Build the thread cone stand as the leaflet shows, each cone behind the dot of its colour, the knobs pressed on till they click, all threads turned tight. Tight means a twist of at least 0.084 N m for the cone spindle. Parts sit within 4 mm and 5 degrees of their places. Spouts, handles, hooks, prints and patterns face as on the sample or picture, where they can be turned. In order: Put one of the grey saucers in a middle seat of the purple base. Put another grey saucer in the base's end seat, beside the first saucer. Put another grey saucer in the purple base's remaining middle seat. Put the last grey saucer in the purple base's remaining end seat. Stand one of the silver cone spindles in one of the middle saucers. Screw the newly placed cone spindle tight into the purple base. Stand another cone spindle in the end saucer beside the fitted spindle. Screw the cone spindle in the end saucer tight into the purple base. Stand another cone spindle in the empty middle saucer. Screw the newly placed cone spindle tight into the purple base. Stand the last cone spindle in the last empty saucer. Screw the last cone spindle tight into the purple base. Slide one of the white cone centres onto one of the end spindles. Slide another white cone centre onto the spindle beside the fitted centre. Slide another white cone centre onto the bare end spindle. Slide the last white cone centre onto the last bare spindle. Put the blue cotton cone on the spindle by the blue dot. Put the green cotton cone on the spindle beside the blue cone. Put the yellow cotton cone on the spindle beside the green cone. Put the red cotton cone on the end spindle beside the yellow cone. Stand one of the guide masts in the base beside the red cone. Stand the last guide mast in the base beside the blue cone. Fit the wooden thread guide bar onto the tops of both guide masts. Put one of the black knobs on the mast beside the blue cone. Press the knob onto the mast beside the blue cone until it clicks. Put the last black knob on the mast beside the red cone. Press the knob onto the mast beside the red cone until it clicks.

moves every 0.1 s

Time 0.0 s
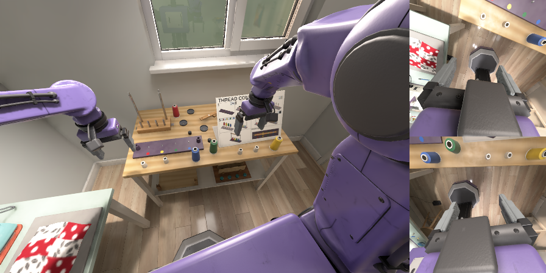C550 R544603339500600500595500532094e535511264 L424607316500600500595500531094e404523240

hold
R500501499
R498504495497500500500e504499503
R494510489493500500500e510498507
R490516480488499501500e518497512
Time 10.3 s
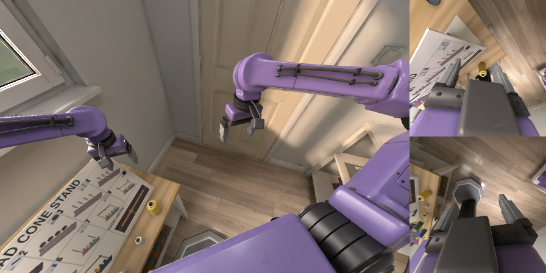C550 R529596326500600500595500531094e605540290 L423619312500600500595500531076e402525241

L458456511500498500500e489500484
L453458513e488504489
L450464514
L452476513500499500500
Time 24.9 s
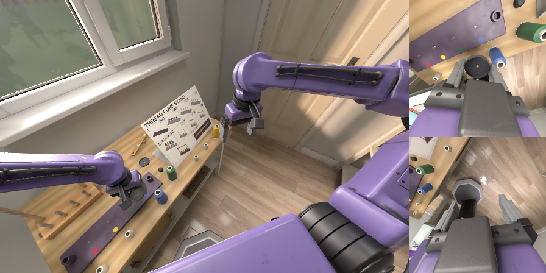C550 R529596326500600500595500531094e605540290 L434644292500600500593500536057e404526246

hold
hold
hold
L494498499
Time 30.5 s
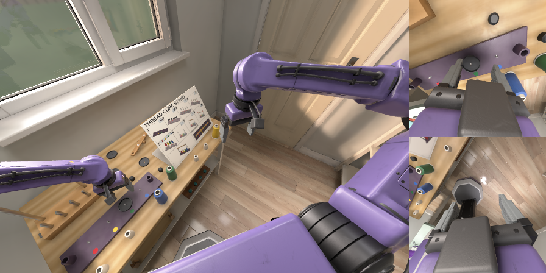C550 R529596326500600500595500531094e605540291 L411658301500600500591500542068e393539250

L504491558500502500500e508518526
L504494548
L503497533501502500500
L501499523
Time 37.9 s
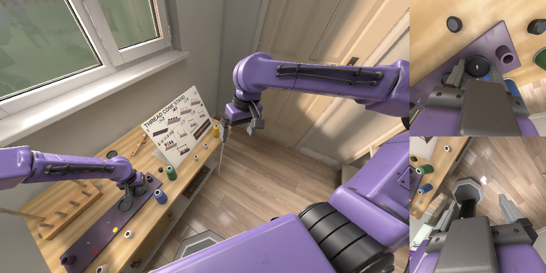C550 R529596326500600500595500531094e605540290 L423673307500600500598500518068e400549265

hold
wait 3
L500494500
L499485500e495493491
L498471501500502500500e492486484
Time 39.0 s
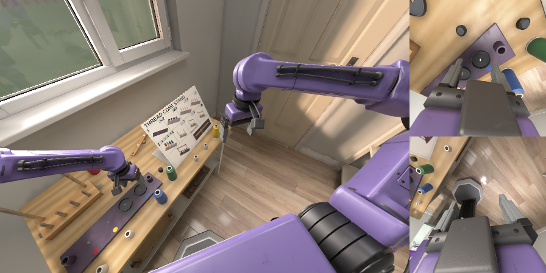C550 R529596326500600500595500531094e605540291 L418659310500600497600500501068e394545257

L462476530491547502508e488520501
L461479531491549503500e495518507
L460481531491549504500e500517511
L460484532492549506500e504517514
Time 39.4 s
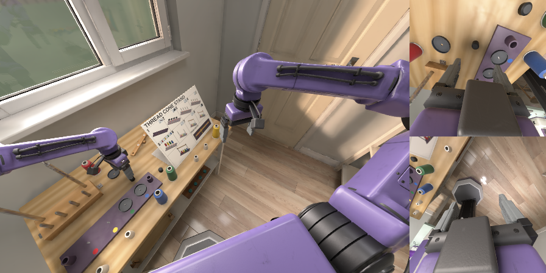C550 R529596326500600500595500531094e605540290 L408652318494599489589500454076e391551258

L461487532493548507500e505516514
L463492530495544507500e505514512
L468495526496539507500e503513509
L476497520498529506500
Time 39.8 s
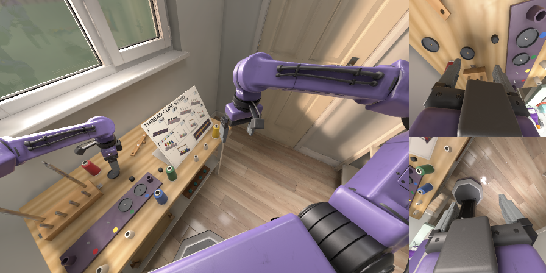C550 R529596326500600500595500531094e605540290 L393648330480597488548499412076e392557262

L484498514499520505500
L487499512500516504500
L485501514500518504500
L478504521499527505500
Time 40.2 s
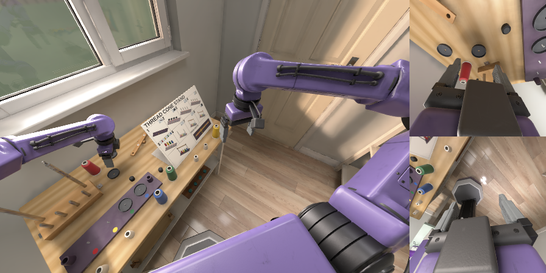C550 R529596326500600500595500531094e605540290 L388647335472596493526500403076e393559264

L470507527499536507500
L465512533500543509500
L463516536502547509500e491525499
L462522538504549509500
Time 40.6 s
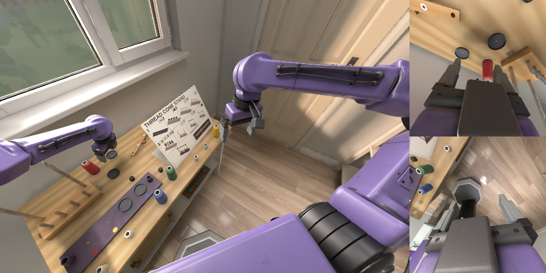C550 R529596326500600500595500531094e605540290 L377651345464593506481499402076e392565265

L463527538505549509500
L465530537506547509500
L469530534506543508500
L476524526506534506500
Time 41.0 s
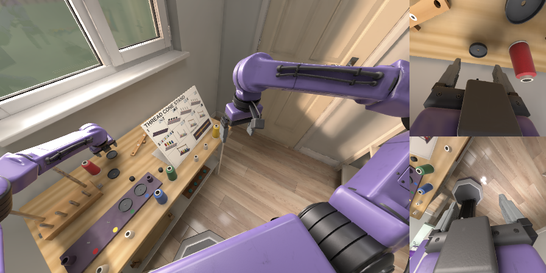C550 R529596326500600500595500531094e605540290 L366660357466589530433500426076e390576264

L483516518505524504500
L491509510503513502500
L496503505
L499501502501502500500
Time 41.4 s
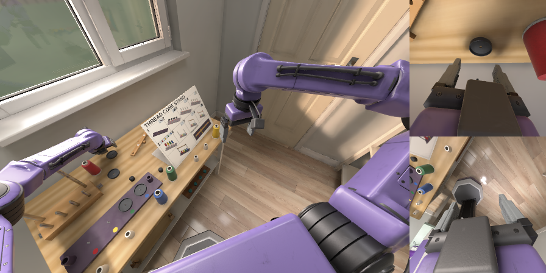C550 R529596326500600500595500531094e605540290 L361665362470587540419499441076e390582264

hold
hold
hold
hold
L500505499
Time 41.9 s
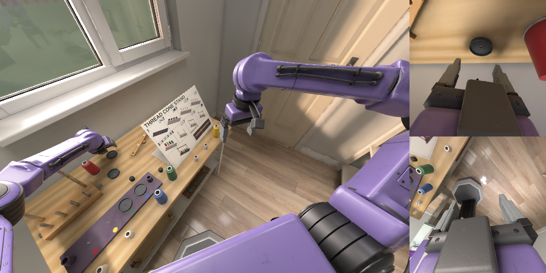C550 R529596326500600500595500531094e605540290 L361665362471587541419500442076e390582264

L499511499
L499521499
L499527499
L500528499
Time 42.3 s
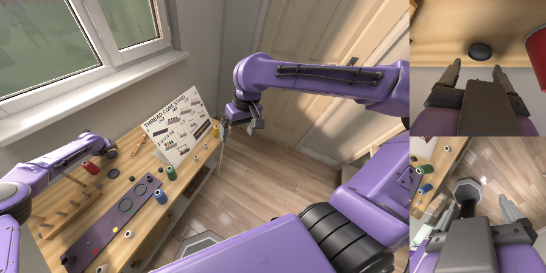C550 R529596326500600500595500531094e605540290 L361670362471587541419500442076e391585265

L500521499
L500512500
hold
hold
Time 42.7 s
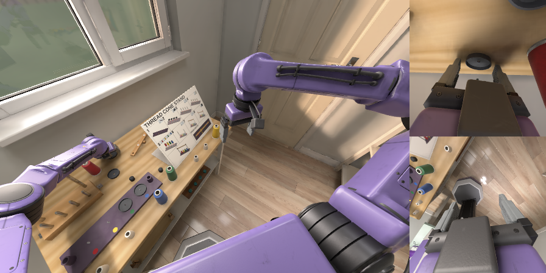C550 R529596326500600500595500531094e605540290 L361676361471587541419500442076e393589266

hold
L500500500500500499478
hold
hold
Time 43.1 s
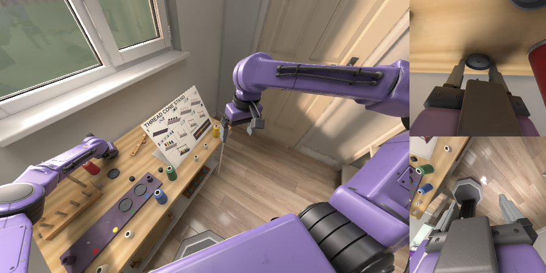C550 R529596326500600500595500531094e605540290 L361676362471587541419500442057e393589266

hold
hold
hold
L500494499e496497498
L501485498e491491494
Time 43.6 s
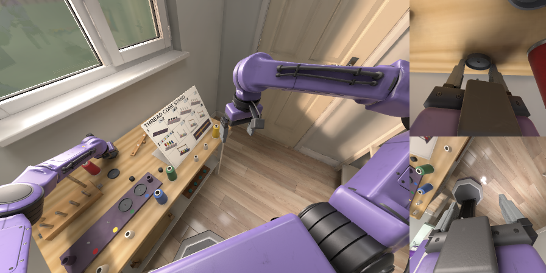C550 R529596326500600500595500531094e605540290 L361675361472587541419501442057e393589266

L505471493
L511459485
L516449476
L520445469e473452464
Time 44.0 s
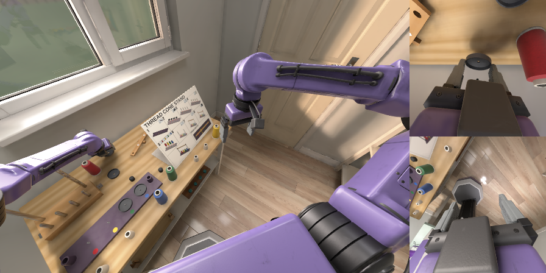C550 R529596326500600500595500531094e605540290 L364661356471586541419501442057e386578260

L523443466e476456461
L525444464e479462458
L527449461e482468458
L529457457e484475457
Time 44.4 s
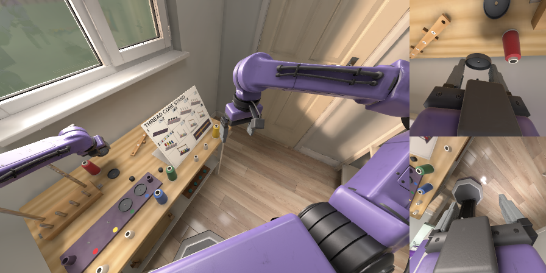C550 R529596326500600500595500531094e605540290 L373643344471586541419501442057e378565247

L529470458e487484462
L526482463
L518493473
L513498481
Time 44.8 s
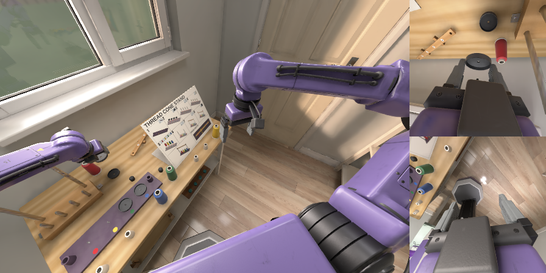C550 R529596326500600500595500531094e605540290 L381637333471586542419501442057e374560235

L513501481
L518502473
L527504462
L533507452e492507472
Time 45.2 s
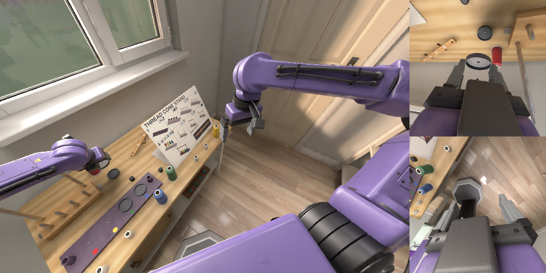C550 R529596326500600500595500531094e605540290 L387638323471587541419501442057e373560229

L535510449e492510471
L533512451e493511473
L527511461e496510482
L519508473e497509488
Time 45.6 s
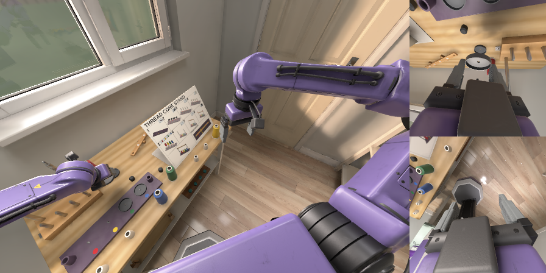C550 R529596326500600500595500531094e605540290 L398641308471586541419501442057e370563220

L511504485
hold
L501501498
hold
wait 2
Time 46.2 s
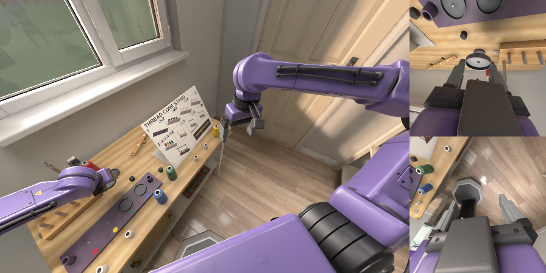C550 R529596326500600500595500531094e605540290 L399642305472587541419501442057e370565219

R500498500 L500498500
R500492500e500492500 L500492500e501491502
R500483500e500483500 L500483500e500481502
R500474500e500474500 L500473500e500473501
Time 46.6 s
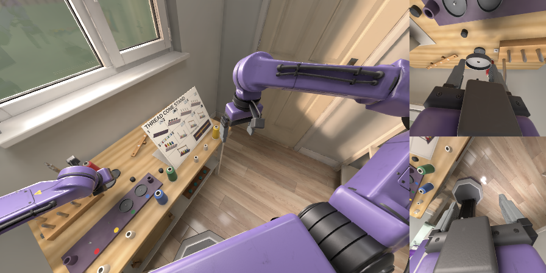C550 R529596326500600500595500531094e605541290 L399642305472587541419501442057e370566219

R500467499e500470499 L500467500e500470500
R500466499e499469499 L500466500e500470499
R500467500e499470499 L500468500e500471500
R500471500e500471499 L500471500e500472500
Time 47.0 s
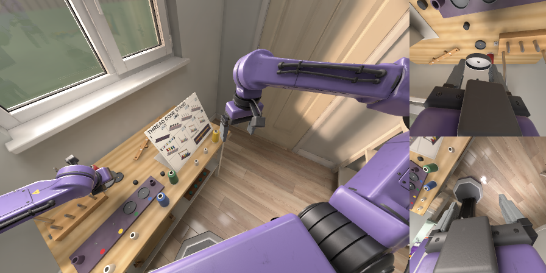C550 R529594326500600500595500531094e605540290 L399640306471587541419501442057e370565218

R500473500e500472500 L500473500e500472501
R500478500e501474501 L500477500e500473503
R500485500e501482502 L500485500e500480503
hold
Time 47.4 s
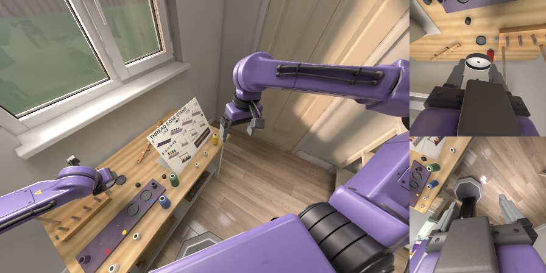C550 R529596326500600500595500531094e605540290 L399642306472587541419501442057e370565219

hold
hold
L499499498500495501500
L499499495500490501500
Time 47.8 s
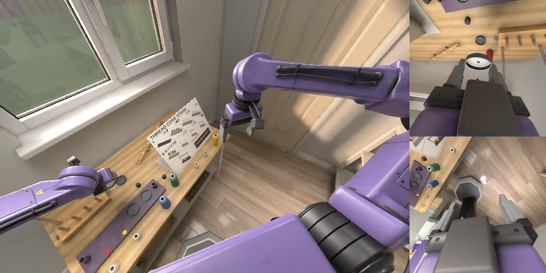C550 R529596326500600500595500531094e605540290 L399642305470587540420500440057e370564219

L498499490500479500500
R501500500 L497500486500470500500
L496500482500461500500e510483529
L495500480500456500500
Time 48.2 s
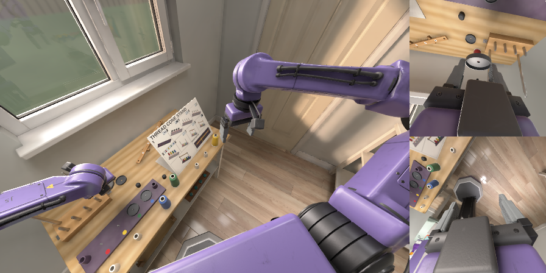C550 R529596326500600500595500531094e605540290 L398642301458587527446501416057e372560226

L496499478500453500500
L497499477499452500500
L498499476499452501500e517479528
L498499476499452501500
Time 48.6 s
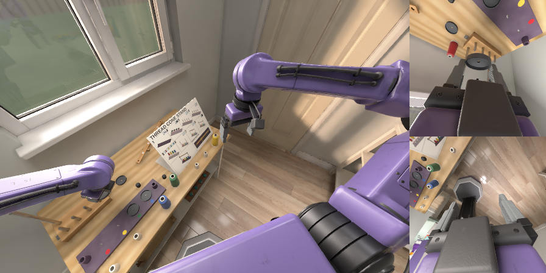C550 R529596326500600500595500531094e605540290 L397642293450587501498500400057e377553236

L499499476499452500500
L500500477500452500500
L501504477500451500500e511489512
L502509477500451500500e507495510
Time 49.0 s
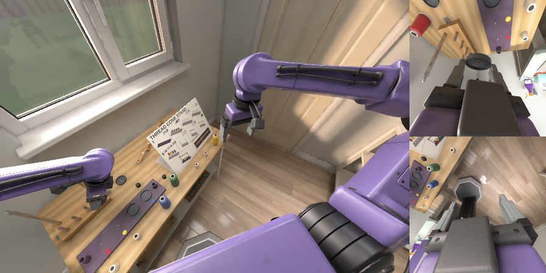C550 R529596326500600500595500531094e605540290 L397642286455587478545500411057e382547241

L503518478499452500500e503503509
L503528479499452500500e500509509
L503541480500453500500e496518510
L504552481500454500500e493526510
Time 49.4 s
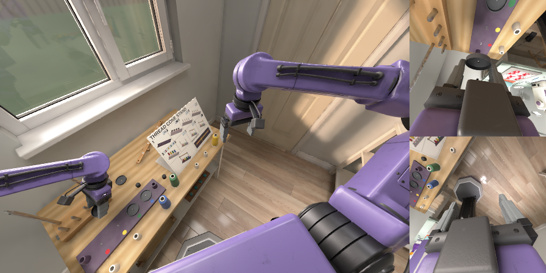C550 R529596326500600500595500531094e605540290 L398653278477587455589500455057e382550244

L504560482500457500500e492533511
L503564484500460500500e492537510
L503562486501464500500e492538507
L503556488501468500500e493535504
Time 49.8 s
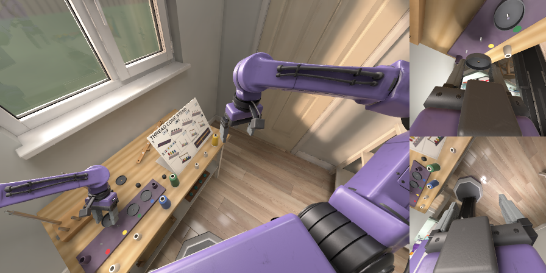C550 R529596326500600500595500531094e605540290 L399674273499586449600500499057e380562248

L502543491501476500500
L502529494501483500500
L501516497
hold
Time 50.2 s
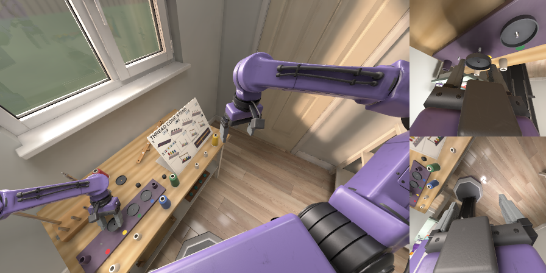C550 R529596326500600500595500531094e605540290 L400683271509586451598500518057e379569249

hold
hold
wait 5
L500505500
L500511499500500499500
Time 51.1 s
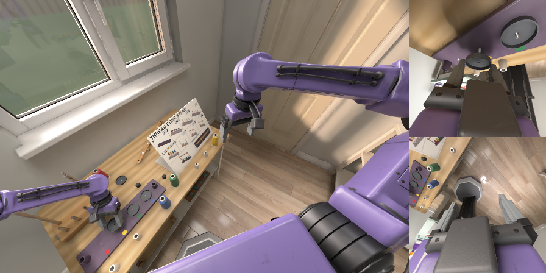C550 R529596326500600500595500531094e605540290 L400684271509587451598500519057e379569249

L500516499
L500518499
L500517500
L501514500
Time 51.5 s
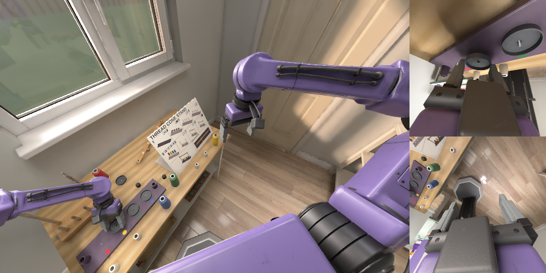C550 R529596326500600500595500531094e605540290 L400690270510586451598499519057e380573251

hold
hold
L500501500
hold
hold
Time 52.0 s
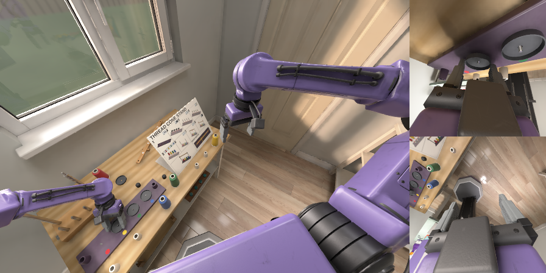C550 R529596326500600500595500531094e605540290 L400692270510587451598499519057e380575252

L500502500
L500504500
L500504500
L500502500500500500511
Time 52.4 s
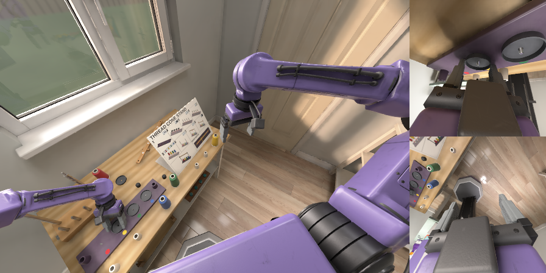C550 R529596326500600500595500531094e605540290 L400693270510587451598499519057e380575253

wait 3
L500500500
hold
hold
L500494500e497497495
L500487500e496493493
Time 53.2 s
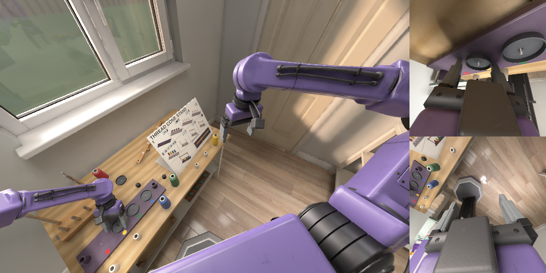C550 R529596326500600500595500531094e605540290 L400693270510587451598499519068e380575252

L499473501500500501500e495481489
L498463504501499501500e494475485
L493458518505498502500
L488460534508497502500
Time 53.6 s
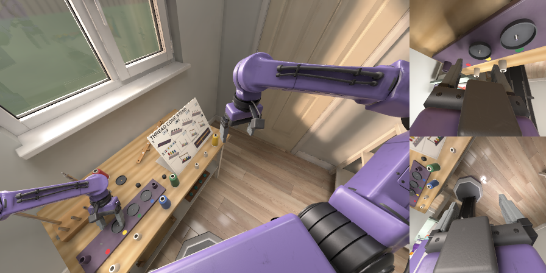C550 R529596326500600500595500531094e605540290 L399682272509588453598500519068e378568248

L483465548511496503500
L480469555513496503508e502487498
L480477556514495503500e502493501
L481484553513495503500e503498504
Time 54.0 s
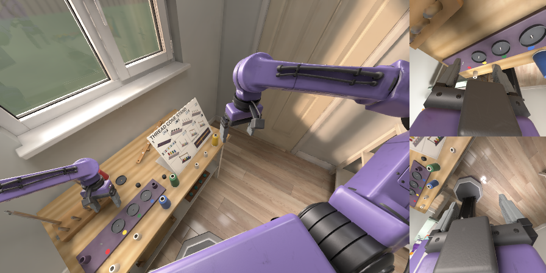C550 R529596326500600500595500531094e605540290 L393671289508594466597500524076e379563247

L485491542510496503500e503502506
L489496530508498502500e503502506
L492499522506498502500e502503505
L492501520506498502500
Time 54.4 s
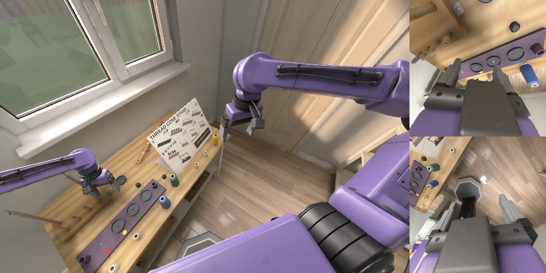C550 R529596326500600500595500531094e605540290 L389669301507597476596500528076e380563249

L489506529507498502500
L486512538509497503500
L483524546511496504500
L482534549512496504500
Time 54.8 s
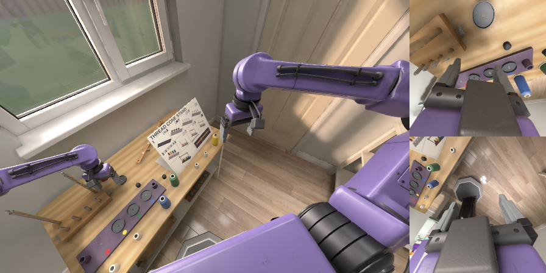C550 R529596326500600500595500531094e605540290 L384673313505599485595500531076e382567254

L483540546512496504500
L484539541511497504500
L488531531509498503500
L492522521506498502500
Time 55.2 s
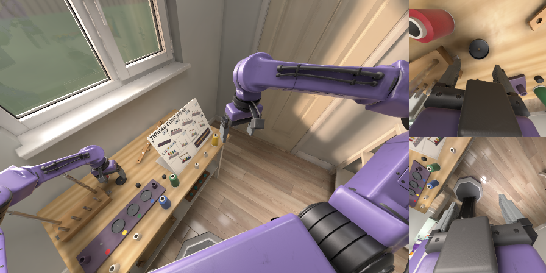C550 R529596326500600500595500531094e605540290 L379685327501600497594500535076e388579262

L496512511
hold
L499501501501500501500
hold
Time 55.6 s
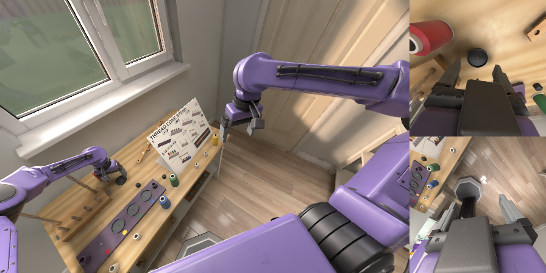C550 R529596326500600500595500531094e605540290 L378688329500600500593500536076e389582264

L500500500
hold
hold
L500505500e499506497
L500511500e500512498
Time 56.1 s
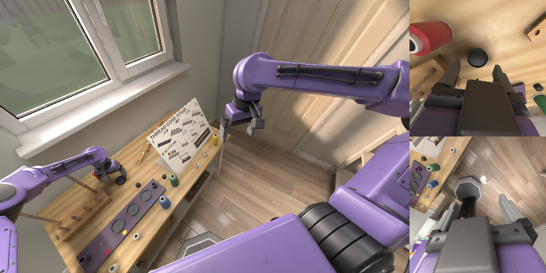C550 R529596326500600500595500531094e605540290 L378688330500600500593500536076e389583264

L500521499e504519502
L500528499
L500527500
L500522500
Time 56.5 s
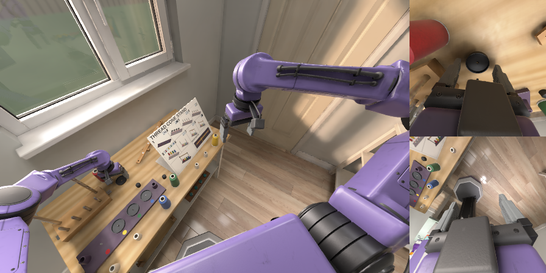C550 R529596326500600500595500531094e605540290 L378697329500600500593500536076e391590265

L500512500
hold
hold
hold
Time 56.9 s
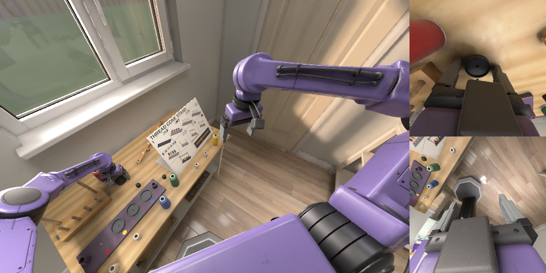C550 R529596326500600500595500531094e605540290 L378700329500600500593500536076e392592265

L500500500500501500478
hold
hold
L500500500
hold
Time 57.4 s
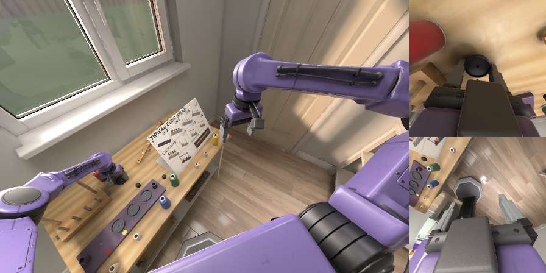C550 R529596326500600500595500531094e605540290 L378700329500600500594500535057e392592265

hold
L500495500
L501487499
L504474497
L509462494
